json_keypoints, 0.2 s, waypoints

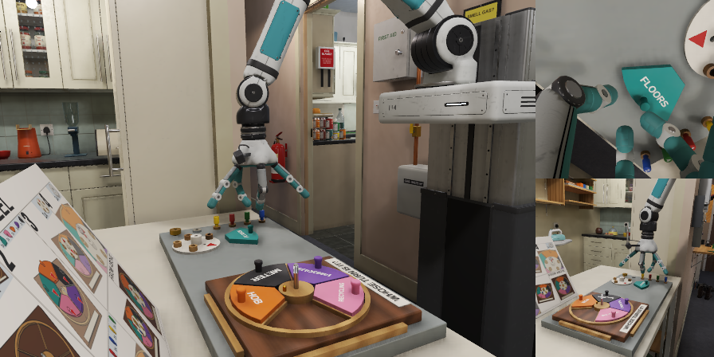R 518 -114 125, 0 1 -100, -7 -100 -1, 32, tips 0 -24 147, 113 -36 129, 14 19 146, -14 19 147, -113 -37 129. Base. Camera 827 670 319, -39 -90 -16, -91 40 -3
{"arm": {"points": [518.2, -115.5, 244.9, 519.7, -88.3, 125.2, 516.0, -140.3, 124.7], "thumb": [0.0, -24.5, 146.7], "index": [112.5, -36.4, 129.1], "middle": [13.9, 19.1, 146.3], "ring": [-14.0, 19.5, 147.0], "little": [-112.9, -36.6, 129.1]}, "base": [0.0, 0.0, 0.000]}

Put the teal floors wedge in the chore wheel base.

{"arm": {"points": [520.3, -149.0, 217.0, 521.9, -122.7, 97.0, 518.7, -175.4, 97.0], "thumb": [0.0, -25.2, 147.2], "index": [112.1, -36.7, 129.5], "middle": [14.6, 19.5, 146.9], "ring": [-13.5, 19.0, 146.8], "little": [-113.3, -37.2, 128.6]}, "base": [0.0, -0.2, 0.000]}
